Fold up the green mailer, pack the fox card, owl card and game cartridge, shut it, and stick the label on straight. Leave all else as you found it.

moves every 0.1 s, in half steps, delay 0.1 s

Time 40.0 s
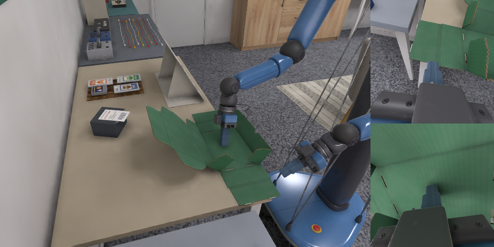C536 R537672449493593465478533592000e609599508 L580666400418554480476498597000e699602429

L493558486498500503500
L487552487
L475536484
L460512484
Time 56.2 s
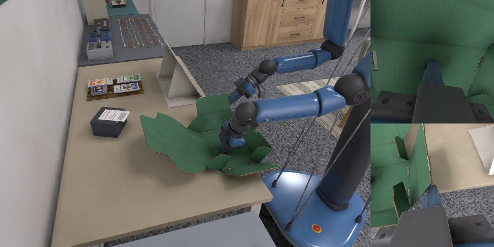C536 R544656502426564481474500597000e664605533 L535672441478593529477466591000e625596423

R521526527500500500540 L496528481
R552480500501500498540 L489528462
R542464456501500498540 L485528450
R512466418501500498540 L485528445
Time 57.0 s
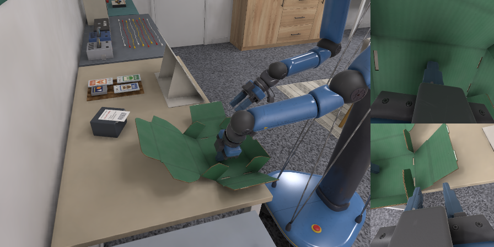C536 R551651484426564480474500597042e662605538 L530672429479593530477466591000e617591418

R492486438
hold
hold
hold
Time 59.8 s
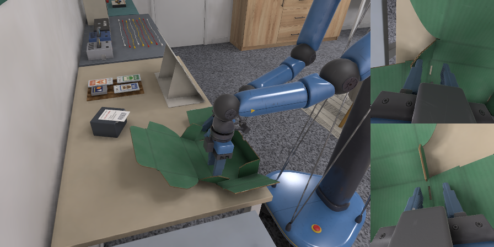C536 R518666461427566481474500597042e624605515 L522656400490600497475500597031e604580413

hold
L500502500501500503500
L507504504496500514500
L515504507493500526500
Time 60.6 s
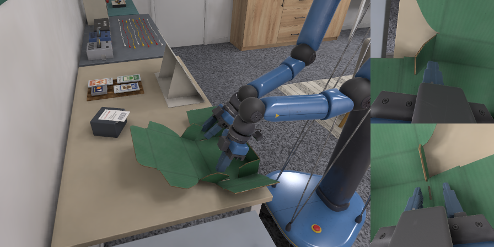C536 R518666461427566480474500597042e624605515 L527658402461592490475500597000e625596417

R500514504500500504460 L527518510488498549500
R500514500500500504460 L525522509487498551500
R501514498500502504460 L523522508487500546500
R501514498500502504466 L513514509492502528500
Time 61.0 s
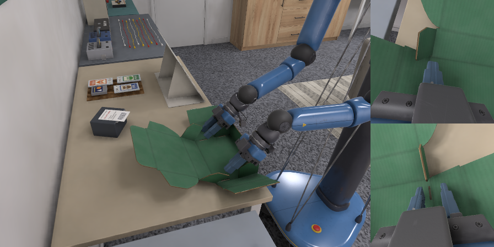C536 R518666461427566480474500597027e624605515 L534661404431570481474500597000e650606421

L503508502498502511500
hold
hold
hold
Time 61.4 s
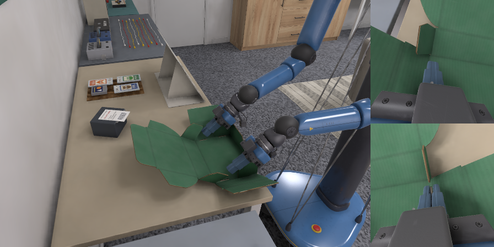C536 R518665461427565480474501597006e624605514 L535662405424562481475500597000e657607421

L498506499
hold
hold
R497502498500500500500
hold
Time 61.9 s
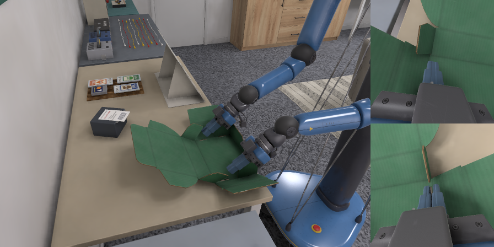C536 R518665461427565480474500597006e624605514 L535662405424562481475500597000e657607421

hold
R500502500
hold
R500500500500500500500
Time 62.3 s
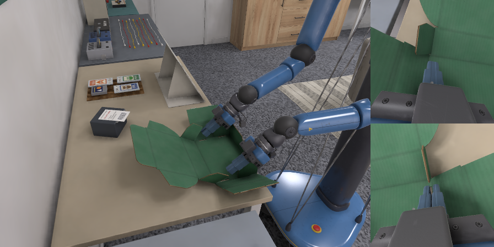C536 R517665460427565480474501597006e624605514 L535662404425563481475500597000e657607421

hold
hold
hold
R500500500500500500536 L504468500505498482500
L505432503508498465540
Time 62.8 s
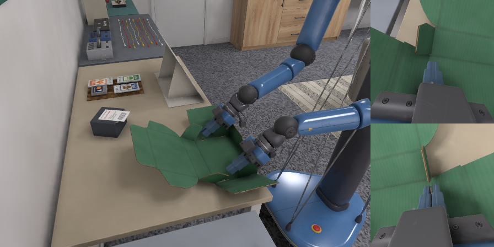C536 R517665460427565480474501597006e624605514 L535662404426565481475500597000e657607421

L499422502512500458540
L487434494513500454540
L465460480512500451540
L448484469513500449540
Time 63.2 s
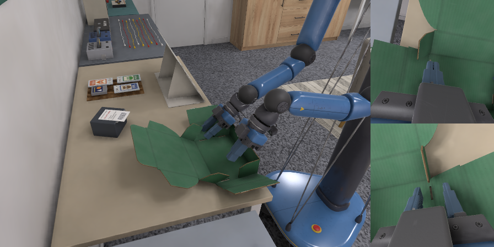C536 R518665461427565480474501597042e624605514 L534647404451586487474500597007e645605420

L448494467513500454538
L454496471510500462500
L462498474509500468500
L477498483506500480500
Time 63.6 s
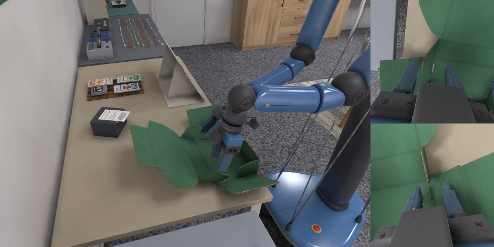C536 R517665460427566480474501597042e624605514 L523646397481598495474500597052e616590414

L494498494
hold
hold
hold
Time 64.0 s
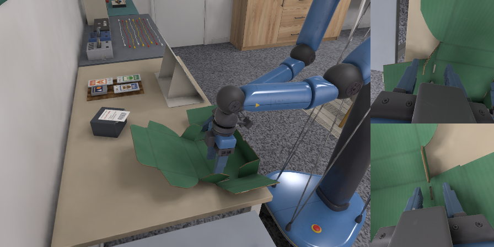C536 R517665460427566480474501597042e624605514 L521646395487599497474500597052e607583411

hold
R502514504501500503500 L499530497500498496500
R503526507 L499556494504496490476
R505528508 L500554496503498492500
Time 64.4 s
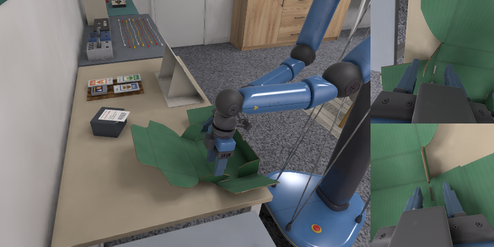C536 R517666460426565480474500597042e624605514 L521650395489599497473500596052e606582411

L497540501499500497460
R505524508501502503500 L492524512500500500460
L490506520500500500460
L493500515500500500464
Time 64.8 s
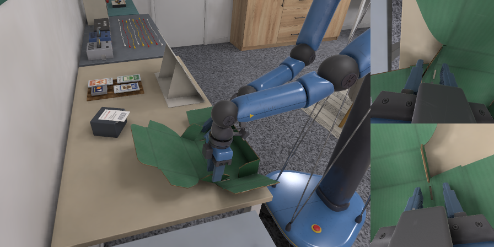C536 R517666461428566481474500597042e624604514 L521657396491600498472500596029e601576410

hold
hold
hold
hold
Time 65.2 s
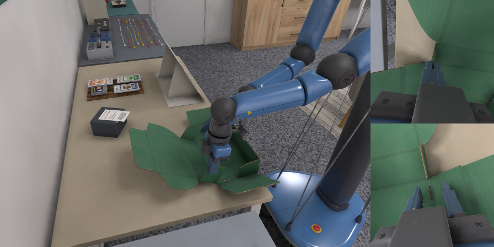C536 R517666460428566481474500597042e623604514 L520656399491600499473499596002e601576411

L503508492497498501500
L508508495494498510500
L515508498492498521500
L522508500489498524500
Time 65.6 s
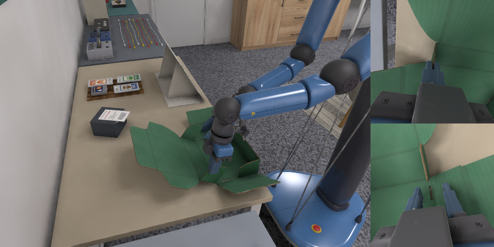C536 R517666460428566481474500597042e623604514 L521656399486599497473499596002e604580412

L523510501489498529500
L530516505486498536500
L535520508485498542500
L540528509485498545500
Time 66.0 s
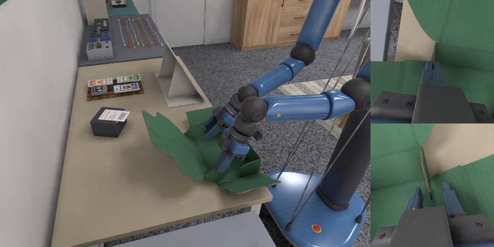C536 R518666460428566480474500597042e623604514 L527656400458590489473499596002e626597416

L538536508485498545500
L535542508486498544500
R503522507500502504460 L529544507489498536500
R503522507500502504460 L515536502494498517500
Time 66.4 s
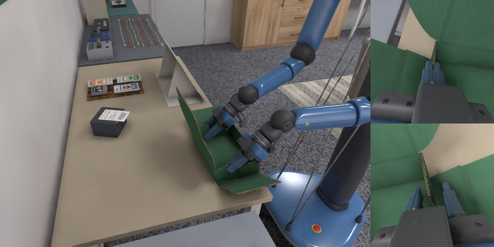C536 R518666460428566480474500597042e623604514 L534659403428566480473500596002e652606421

R503522507500502507460
R503522507500500507461
R502522508500500504500
hold
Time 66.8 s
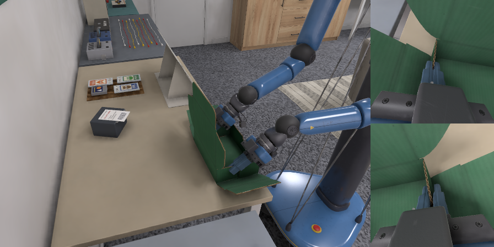C536 R518666460428566480474500596008e623604514 L536661404424562478473500596002e657607421

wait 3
R501522510
hold
hold
R501530510 L498508496501500498500
R501536510 L498504496500500500512
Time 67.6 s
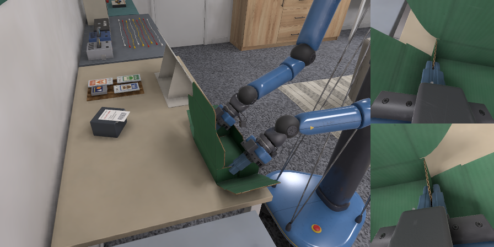C536 R518666460428566480473500596007e623604514 L536661404424562479473500596002e657607421

R501538510
hold
hold
L497502498
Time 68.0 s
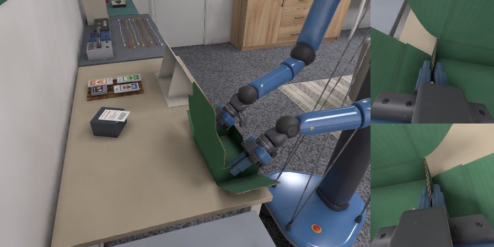C536 R518666460428566479472500596007e623604514 L536661403424562479473500596014e657607421

hold
hold
hold
L496500500
L506482502
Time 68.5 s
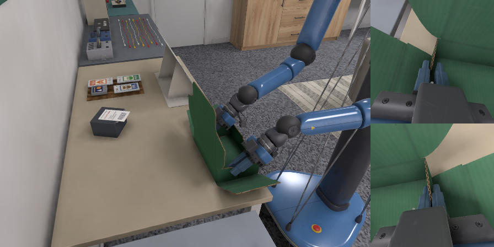C536 R518666460428566479472501596007e623604514 L536661403424562479473500596014e658607421

L517462506
L522454507
L521454501502500497486
L517458480517502485500
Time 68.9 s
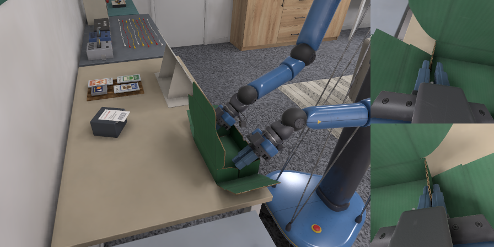C536 R518666460428566479472501596007e623604514 L541653404424562479473500596014e663607422

L512464458533508471500
L507472440539510465500
L504482427540510464500
L503494414540510464500
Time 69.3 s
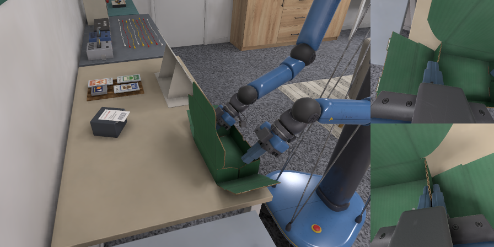C536 R518666460428566479472501596007e623604514 L545644397436577495476485596000e659607420

L502502404537510464500
L501504398537510464500
L501502406535508468500
L499500442523506479500
